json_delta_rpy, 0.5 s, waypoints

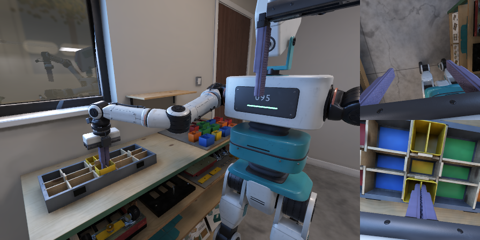R 524 -487 65, 0 -14 -99, -100 0 0, 2. L 414 150 413, 0 0 -100, 0 -100 0, 128. Base. Camera 753 197 443, -69 -68 -26, -70 72 -2

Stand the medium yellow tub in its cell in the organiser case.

{"right": {"position": {"x": 0.2, "y": -0.1, "z": -13.0}, "rotation": {"roll": -0.1, "pitch": 0.1, "yaw": 0.0}, "grip": 0.10}, "left": {"position": {"x": 0.0, "y": 0.1, "z": 0.0}}}
